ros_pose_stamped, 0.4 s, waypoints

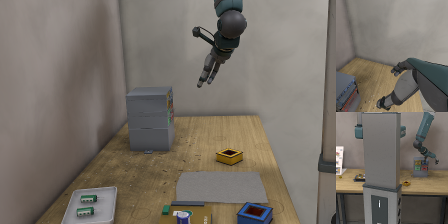R 331 -280 191, 47 7 -88, 11 -99 -1, 80, tips 16 -1 124, 21 95 125, 4 94 125. Base. Camera -73 813 386, 43 -87 -24, -90 -43 -6
pose: {position: {x: 0.3309, y: -0.2803, z: 0.1911}, orientation: {x: -0.968, y: -0.054, z: -0.242, w: 0.021}}
gripper: {position: 0.0805}
thumb: {thumb_x: 0.0156, thumb_y: -0.0009, thumb_z: 0.1242}
index: {index_x: 0.0212, index_y: 0.0947, index_z: 0.1251}
middle: {middle_x: 0.0043, middle_y: 0.0944, middle_z: 0.1250}
base: {forward: 0.0000, left: 0.0000, turn_left: 0.000}

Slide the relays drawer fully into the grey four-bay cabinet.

finished: true
